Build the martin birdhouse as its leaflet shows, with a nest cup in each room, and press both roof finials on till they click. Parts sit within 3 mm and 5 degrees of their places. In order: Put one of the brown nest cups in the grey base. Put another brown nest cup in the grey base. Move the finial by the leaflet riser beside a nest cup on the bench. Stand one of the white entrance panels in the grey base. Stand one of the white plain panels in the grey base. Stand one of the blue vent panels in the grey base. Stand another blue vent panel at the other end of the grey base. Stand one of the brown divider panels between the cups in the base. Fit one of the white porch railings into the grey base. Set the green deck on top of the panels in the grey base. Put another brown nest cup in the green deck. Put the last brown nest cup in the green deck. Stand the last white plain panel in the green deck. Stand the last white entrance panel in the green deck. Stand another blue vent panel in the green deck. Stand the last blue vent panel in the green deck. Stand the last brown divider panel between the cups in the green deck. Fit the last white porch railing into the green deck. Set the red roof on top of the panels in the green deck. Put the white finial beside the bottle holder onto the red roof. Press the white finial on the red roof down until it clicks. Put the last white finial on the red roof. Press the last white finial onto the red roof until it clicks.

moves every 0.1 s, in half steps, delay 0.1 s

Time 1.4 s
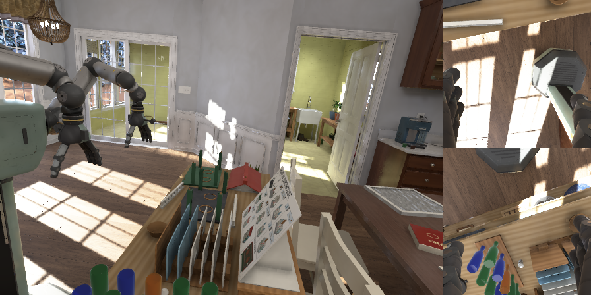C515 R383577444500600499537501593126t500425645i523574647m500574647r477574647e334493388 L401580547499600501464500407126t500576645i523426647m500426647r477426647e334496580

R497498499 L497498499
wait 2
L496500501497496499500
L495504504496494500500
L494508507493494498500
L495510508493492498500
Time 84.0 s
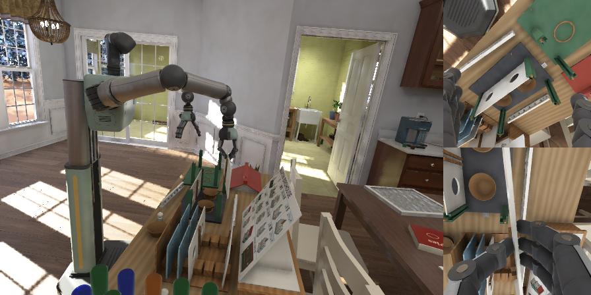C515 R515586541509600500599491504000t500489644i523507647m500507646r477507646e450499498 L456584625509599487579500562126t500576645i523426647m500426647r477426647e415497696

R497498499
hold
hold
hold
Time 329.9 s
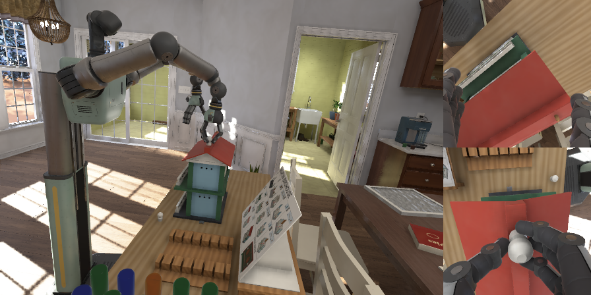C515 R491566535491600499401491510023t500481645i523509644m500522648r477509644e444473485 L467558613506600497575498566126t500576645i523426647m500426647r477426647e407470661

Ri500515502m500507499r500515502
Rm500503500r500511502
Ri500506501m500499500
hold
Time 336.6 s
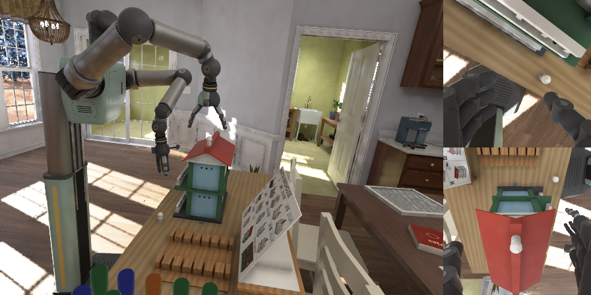C515 R487544513500598519400500502126t500424645i523573647m500574647r477574647e431465450 L435624550516599494523490403053t500539645i523468647m500468646r477468646e444504602

L506582411509568490500t500499500i500501500m500501500r500501500e499600432
L511582413509564490500t500496500e489624457
L514578422507554491500t500495500i500501500m500502500r500501500e481622471
L515570437506542493500t500487498i500506499m500506499r500506499e476602475
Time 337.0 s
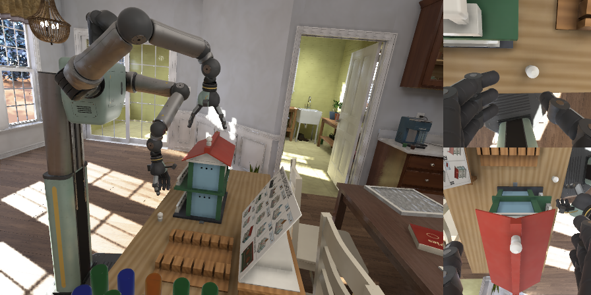C515 R487544512500598519400500502126t500424645i523573647m500574647r477574647e431464450 L437642531518598492473498404049t500536645i523470646m500469646r477470646e442528590

L510554462504526494500t500498500i500499500m500499500r500499500e479578489
L503538486501512497500e483558506
L500520500
Lt500502501
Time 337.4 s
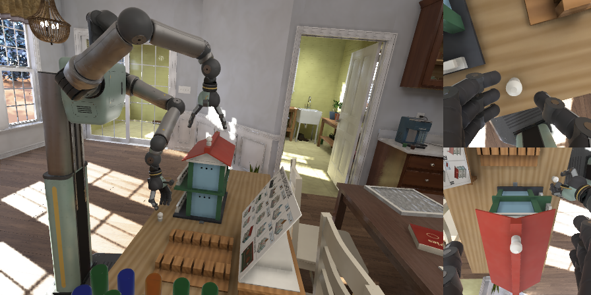C515 R487544513500598519400500502126t500424645i523573647m500574647r477574647e431465450 L439654524518598492457501410044t500531644i523470646m500470646r477470646e438541589

hold
R498498501
L499500503
L494518507499500498500
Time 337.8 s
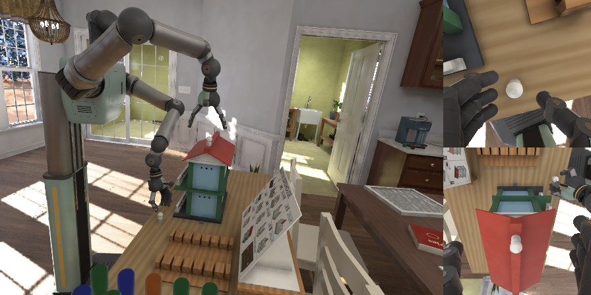C515 R487544513500598519400500502126t500424645i523573647m500574647r477574647e431465450 L439654524519598492457501410046t500533645i523469646m500469646r477469646e438541589

L491538510
L490546508e483542506
L495548504e478552510
L497542503e482540504
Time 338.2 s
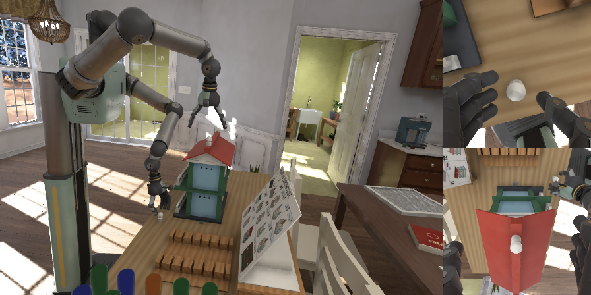C515 R487544513500598519400500502126t500424645i523573647m500574647r477574647e431465450 L438662525519598492457501410046t500533645i523469646m500469646r477469646e435549590

L499532503
L498516501
hold
hold
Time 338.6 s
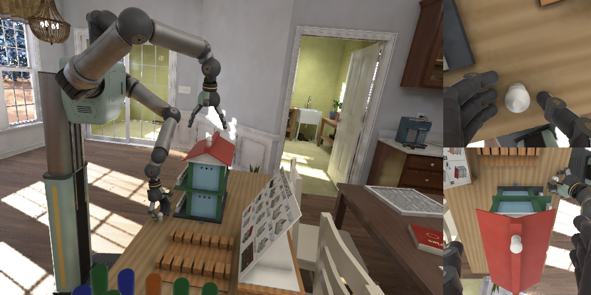C515 R487544513500598519400500502126t500424645i523573647m500574647r477574647e431465450 L438668526519598492457501410046t500533645i523469646m500469646r477469646e434552589

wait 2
Lt500498500i500501500m500501500r500501500
Lt500494500i500505500m500505500r500505500
Lt500491500i500508500m500508500r500508500
Lt500489500i500511500m500511500r500510500
